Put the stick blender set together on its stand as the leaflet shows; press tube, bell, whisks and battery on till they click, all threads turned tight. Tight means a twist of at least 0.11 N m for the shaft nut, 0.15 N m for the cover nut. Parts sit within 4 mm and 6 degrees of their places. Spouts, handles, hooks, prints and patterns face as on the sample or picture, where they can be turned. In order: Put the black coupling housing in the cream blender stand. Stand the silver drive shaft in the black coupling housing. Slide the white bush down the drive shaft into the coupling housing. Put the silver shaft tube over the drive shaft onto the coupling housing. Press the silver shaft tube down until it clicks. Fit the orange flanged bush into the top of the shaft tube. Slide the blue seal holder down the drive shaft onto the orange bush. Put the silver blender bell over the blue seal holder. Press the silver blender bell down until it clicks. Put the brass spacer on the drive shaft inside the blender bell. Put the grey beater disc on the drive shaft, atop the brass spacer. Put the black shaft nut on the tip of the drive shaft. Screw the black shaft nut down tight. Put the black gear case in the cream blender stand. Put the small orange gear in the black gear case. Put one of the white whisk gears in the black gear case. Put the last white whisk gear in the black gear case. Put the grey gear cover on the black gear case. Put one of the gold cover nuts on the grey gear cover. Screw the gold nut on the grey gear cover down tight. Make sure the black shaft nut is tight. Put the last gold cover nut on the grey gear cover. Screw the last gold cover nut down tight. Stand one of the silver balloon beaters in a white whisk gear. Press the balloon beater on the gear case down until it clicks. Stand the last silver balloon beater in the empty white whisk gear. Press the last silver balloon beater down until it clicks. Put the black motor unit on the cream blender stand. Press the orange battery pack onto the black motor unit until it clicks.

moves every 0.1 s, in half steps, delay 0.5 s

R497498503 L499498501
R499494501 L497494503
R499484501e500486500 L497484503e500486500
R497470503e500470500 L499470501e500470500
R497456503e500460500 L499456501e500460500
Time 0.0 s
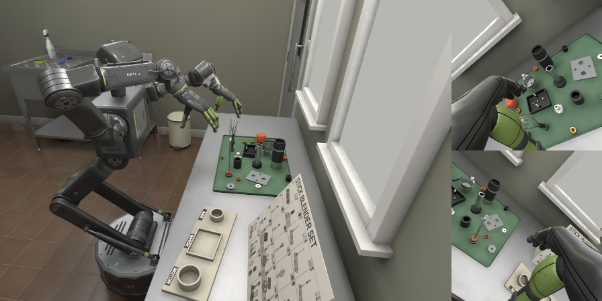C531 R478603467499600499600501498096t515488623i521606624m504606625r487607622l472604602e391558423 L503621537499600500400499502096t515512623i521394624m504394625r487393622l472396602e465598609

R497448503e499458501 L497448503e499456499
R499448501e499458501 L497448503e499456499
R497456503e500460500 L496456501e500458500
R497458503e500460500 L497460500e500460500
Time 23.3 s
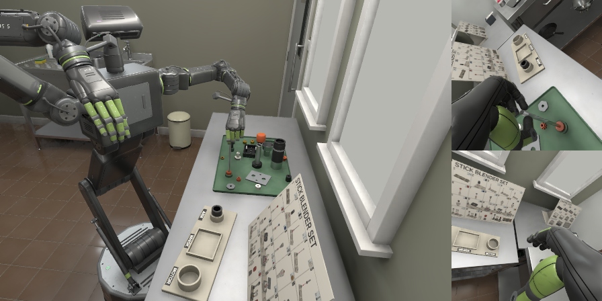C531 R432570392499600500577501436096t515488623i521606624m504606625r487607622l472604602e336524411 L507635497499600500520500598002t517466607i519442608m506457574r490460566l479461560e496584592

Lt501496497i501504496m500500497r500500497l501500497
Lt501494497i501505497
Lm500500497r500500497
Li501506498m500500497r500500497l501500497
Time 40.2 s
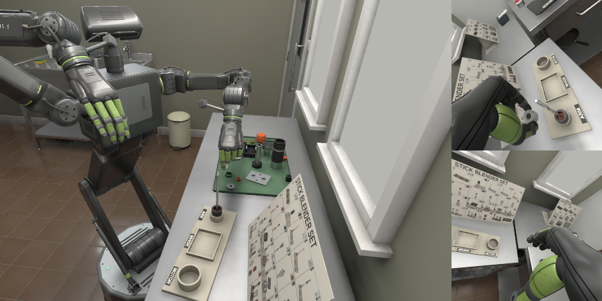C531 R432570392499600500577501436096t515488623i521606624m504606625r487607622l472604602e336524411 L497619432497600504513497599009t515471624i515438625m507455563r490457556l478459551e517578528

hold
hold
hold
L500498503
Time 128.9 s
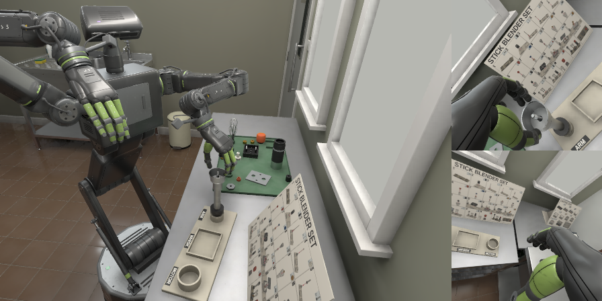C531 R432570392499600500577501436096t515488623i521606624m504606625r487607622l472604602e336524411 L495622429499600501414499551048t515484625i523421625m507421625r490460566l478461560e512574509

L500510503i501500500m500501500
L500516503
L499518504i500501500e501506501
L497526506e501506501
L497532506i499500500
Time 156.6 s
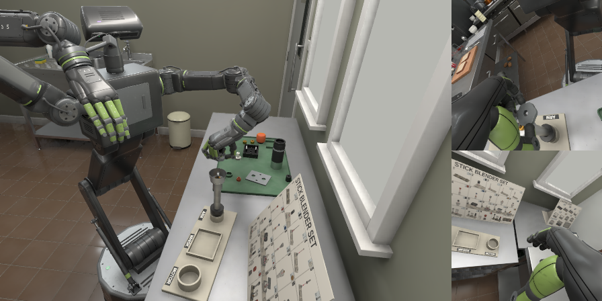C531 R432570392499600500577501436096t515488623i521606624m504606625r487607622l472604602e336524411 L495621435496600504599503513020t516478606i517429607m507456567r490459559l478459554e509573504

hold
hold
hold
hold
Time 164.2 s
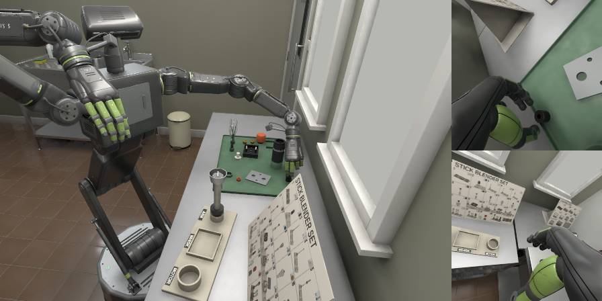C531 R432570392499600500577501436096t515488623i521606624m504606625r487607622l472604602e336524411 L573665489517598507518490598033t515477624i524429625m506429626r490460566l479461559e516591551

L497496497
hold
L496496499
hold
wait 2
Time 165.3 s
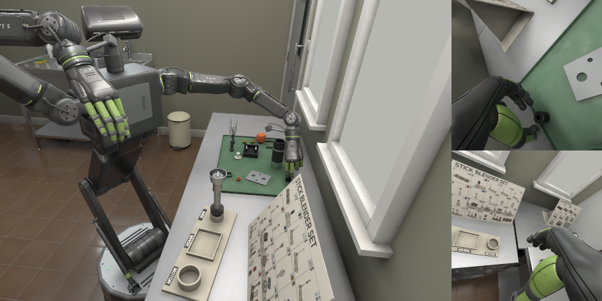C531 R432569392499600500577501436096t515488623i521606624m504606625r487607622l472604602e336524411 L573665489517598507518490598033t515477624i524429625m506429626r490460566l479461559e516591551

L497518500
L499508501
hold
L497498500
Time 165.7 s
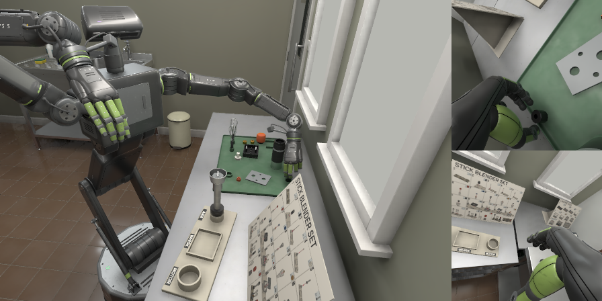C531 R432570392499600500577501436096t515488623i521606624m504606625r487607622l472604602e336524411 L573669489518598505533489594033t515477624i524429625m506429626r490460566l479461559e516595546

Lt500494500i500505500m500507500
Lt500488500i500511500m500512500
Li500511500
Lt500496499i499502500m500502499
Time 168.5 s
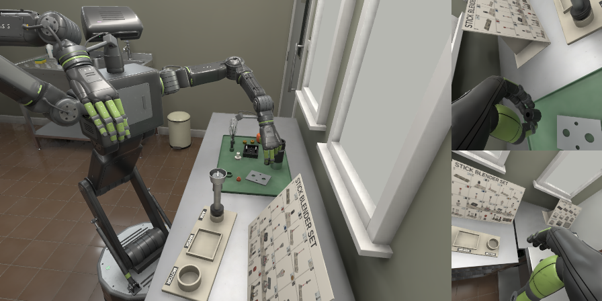C531 R432569392499600500577501436096t515488623i521606624m504606625r487607622l472604602e336524411 L541642478514598513481490598016t515469624i524436625m506438625r490458556l478458551e511572566

L436458439500462500500e503454409
L438460435500462500500e497458398
L440460432499462501500e490460397
L445462431499462501500e480462390
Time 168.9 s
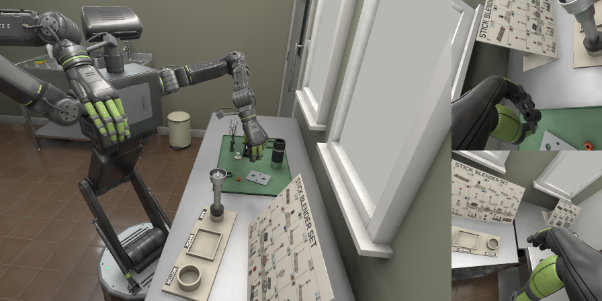C531 R432569392499600500577501436096t515488623i521606624m504606625r487607622l472604602e336524411 L524633468509598516454490588016t515469624i524436625m506438625r490458556l478458551e513565557

L447466428500462500500e471466387
L449466427500462500500e464472391
L453470428499464499500e459480397
L456476431499466499500e456488403
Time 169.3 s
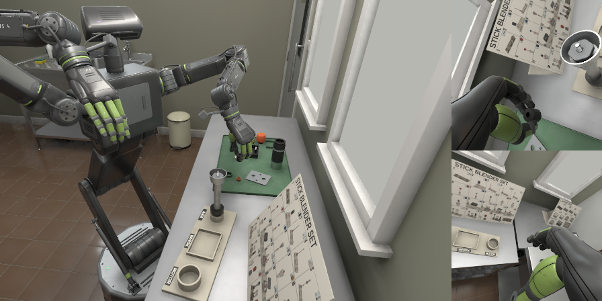C531 R432570392499600500577501436096t515488623i521606624m504606625r487607622l472604602e336524411 L511625454504598518431490571016t515469624i524436625m506438625r490458556l478458551e512555536

L463490446499474501500e464498425
L474500466499482501500
L487502487499490499500
L497500500
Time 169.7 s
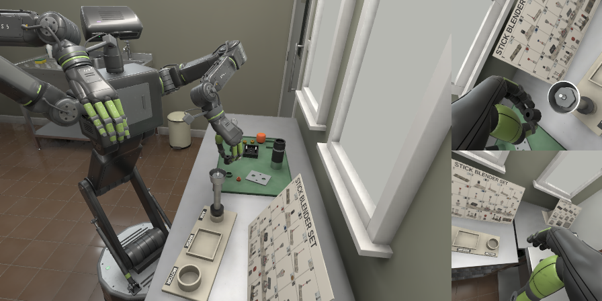C531 R432570392499600500577501436096t515488623i521606624m504606625r487607622l472604602e336524411 L500618438499598519413490549016t515469624i524436625m506438625r490458556l478458551e505549512

hold
hold
hold
hold
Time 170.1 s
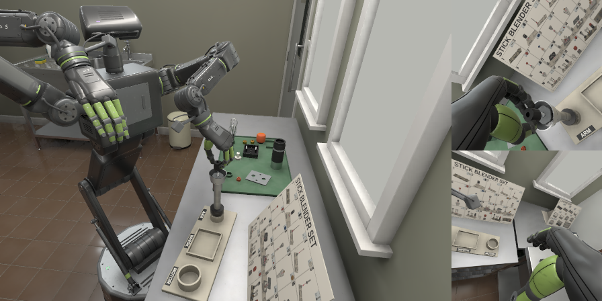C531 R432570391499600500577501436096t515488623i521606624m504606625r487607622l472604602e336524411 L494617429497598519407490535016t515469624i524436625m506438625r490458556l478458551e499549500

L500500503
L501500504
hold
L500498506
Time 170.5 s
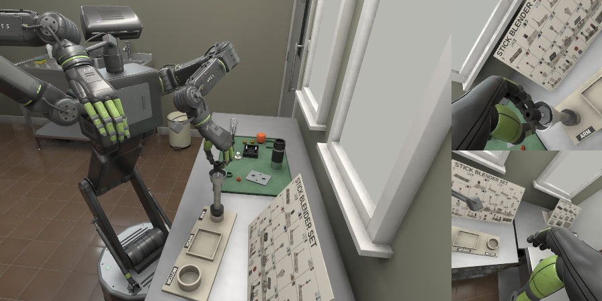C531 R432570392499600500577501436096t515488623i521606624m504606625r487607622l472604602e336524411 L494617429497598518407491535016t515469624i524436625m506438625r490458556l478458551e499549500

hold
hold
L501502501501498499500
L501506499504498496500
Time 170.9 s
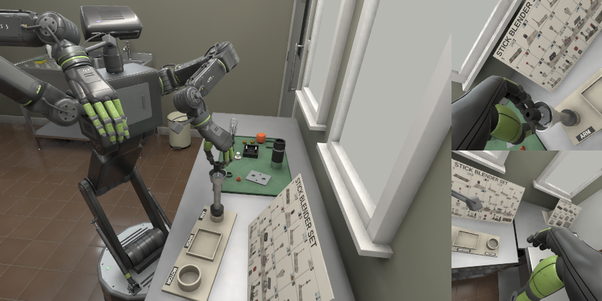C531 R432570391499600500577501436096t515488623i521606624m504606625r487607622l472604602e336524411 L494617429497598518407491535016t515469624i524436625m506438625r490458556l478458551e499549500

L500510500503500497500
L500510503
L500510506
L500510503
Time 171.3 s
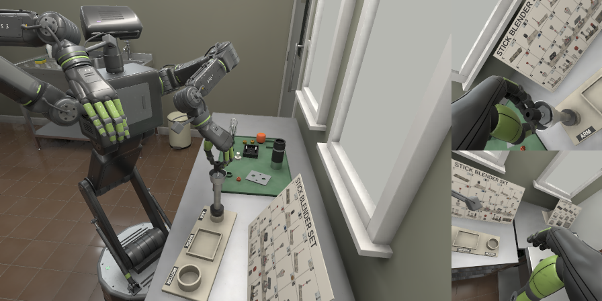C531 R432570392499600500577501436096t515488623i521606624m504606625r487607622l472604602e336524411 L494618429497598519407491535016t515469624i524436625m506438625r490458556l478458551e499549500

L500510503
L500510503
hold
hold
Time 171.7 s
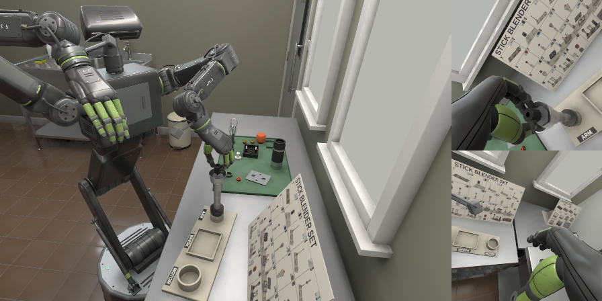C531 R432570391499600500577501436096t515488623i521606624m504606625r487607622l472604602e336524411 L495620429498598520407491535016t515469624i524436625m506438625r490458556l478458551e498550498

Lt502490497i498506498m500504498r500499500l500500499
hold
Lt502488496i498507498m500505498
Lt502486496i499508498m500506498
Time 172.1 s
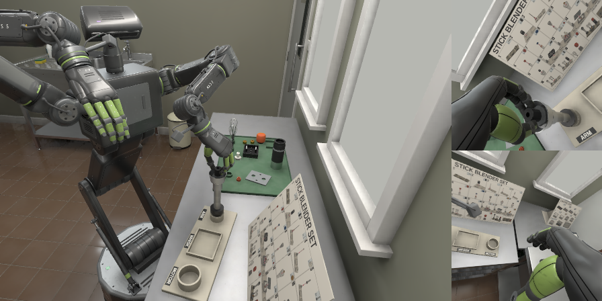C531 R432570392499600500577501436096t515488623i521606624m504606625r487607622l472604602e336524411 L495623429498598520407492535016t515469624i524436625m506438625r490458556l478458551e499551498

Lt502489497i499506498m500504498
Lt500497499i500502499m500501499
Lt500501500i500499500m500499500
Lt500504500i500497500m500497500
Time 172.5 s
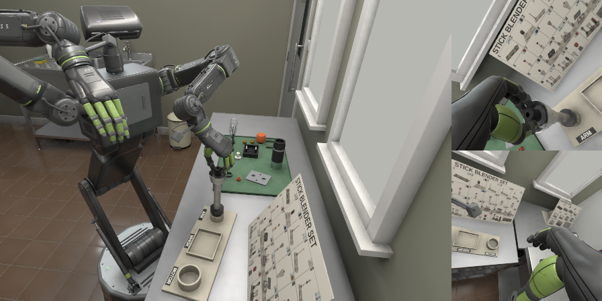C531 R432570392499600500577501436096t515488623i521606624m504606625r487607622l472604602e336524411 L495623429498598520407491535016t515468624i523436625m506438625r490457556l478458551e499551498

Lt500505500i500495500m500495500
hold
Lt500503500i500499500m500496500r500501502l500500502
L500496503r500502506l500501503
Li500500501r500501504l501502506
L499496504489500500500t500501500r500503504l501501504
L499498507477500500500r500502504
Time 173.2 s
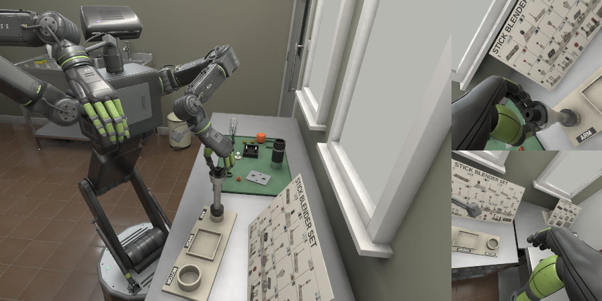C531 R432570392499600500577501436096t515488623i521606624m504606625r487607622l472604602e336524411 L495623429498598520407491535025t515473624i524432625m506434625r490457556l478458551e499551498

L500498508473500499500l500500502
L500496508476498499500
L500496506486498500500r500500502l500500502
L500498503r500499501
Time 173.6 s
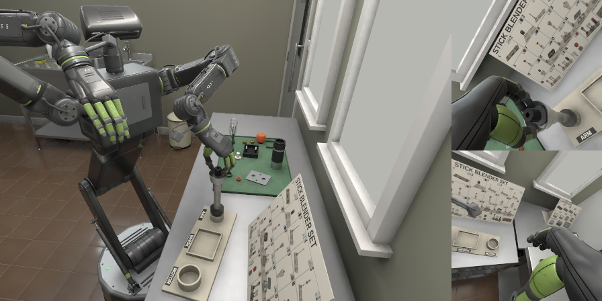C531 R432570391499600500577501436096t515488623i521606624m504606625r487607622l472604602e336524411 L495622429498598519407492535028t515475624i524431626m506431625r490458561l478460555e499551499

Lr500499501
Li500501499l501501501
Lr500500501
L499498504500498500500
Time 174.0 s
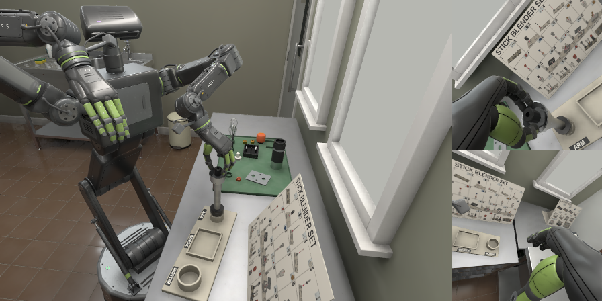C531 R432569392499600500577501436096t515488623i521606624m504606625r487607622l472604602e336524411 L495622429499600501406498535029t515475624i524431626m506431625r490461564l478460558e503551505

L500500503500486500500
L500500503500468500500e483496472
L500500503500436500500
L501498501500408500500e459508431
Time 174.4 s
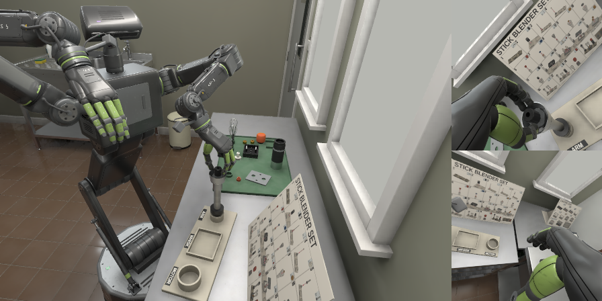C531 R432570391499600500577501436096t515488623i521606624m504606625r487607622l472604602e336524411 L495622429499600501406498535029t515475624i524432625m506431625r490460566l479461559e503551505

L500500500500398500500
L499498501501400499500t500498500i500502500m500503500
L499498504501424499500t501497500i500501500m500502500r500500499
L500498506500452500500i500502500m500502500r499500500
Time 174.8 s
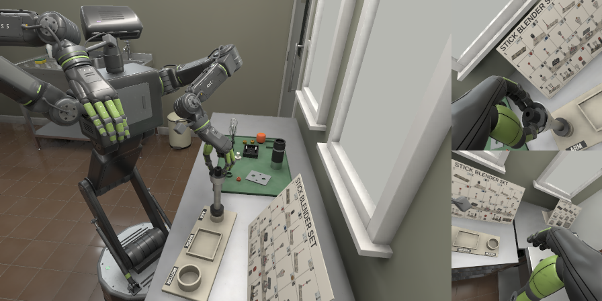C531 R432569392499600500577501436096t515488623i521606624m504606625r487607622l472604602e336524411 L495623429498600501401498517029t515475624i524432625m506431625r490460566l479461559e499551499

L501498504500478500500t501497500m500502500r500500499
Lt500502500i500499500m500500501r500499500
Lt500496499i500502500m500503499r500500499
Lt500497501i500503501m500505500r500500501
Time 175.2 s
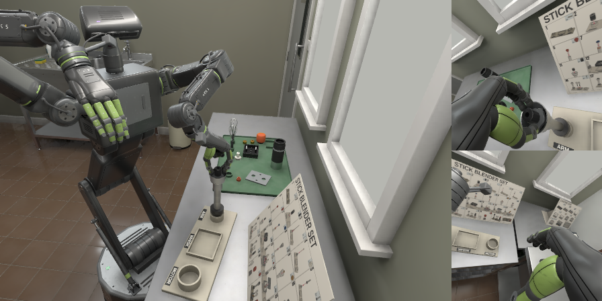C531 R432570391499600500577501436096t515488623i521606624m504606625r487607622l472604602e336524411 L495623428499600501416500447027t515474624i524433625m506432625r490460566l479461559e492556486

Lt500497501
Lt500503501i500505500m500499500
Lt500497499i500502499m500501499
Lt500491497i500504498m500504498r500500498l500500499
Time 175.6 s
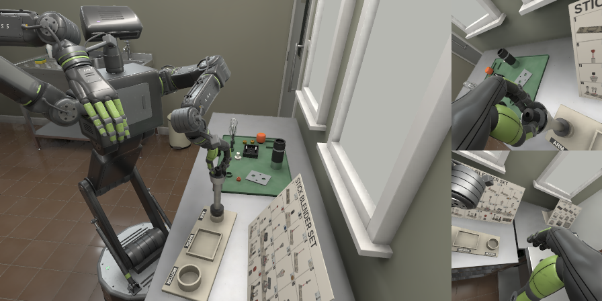C531 R432570392499600500577501436096t515488623i521606624m504606625r487607622l472604602e336524411 L495623429499600501424500435024t515473624i524433625m506434626r490460566l479461559e491558484

Lt501487496m500506498r500500497l500500497
L499498504t501491498m500505499l501500497
L499502504499512499500t501490497i499504499m500505498r500500497
L500508503497530500500t501491498r500500497l501499497
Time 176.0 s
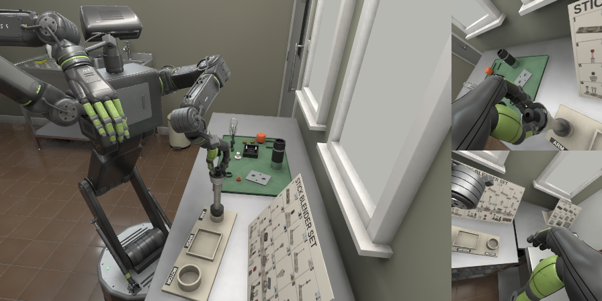C531 R432570392499600500577501436096t515488623i521606624m504606625r487607622l472604602e336524411 L495623429499600501424500435020t515472625i524437626m506436625r490460566l479461559e491558484

L500508503499558501500t500490497m500506498r500500497
L500506506501582501500t500488497i499505499r500500497l500500498
L500506506500592500500t500487496i499506498m499506498r500500497l500500498
L500506503500594500500t500486496m499507498l500500498e538486564
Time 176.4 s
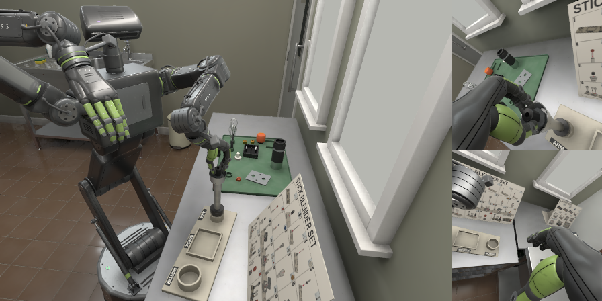C531 R432570391499600500577501436096t515488623i521606624m504606625r487607622l472604602e336524411 L495623429499600501423500436017t516469624i524438625m506437625r490460564l479461557e491557485

L500506503500596500500r500499498l500499498
L499506504501596501500
L497504506501594501500e541512578
L499506504499594501500t499486496r499499499l500499499
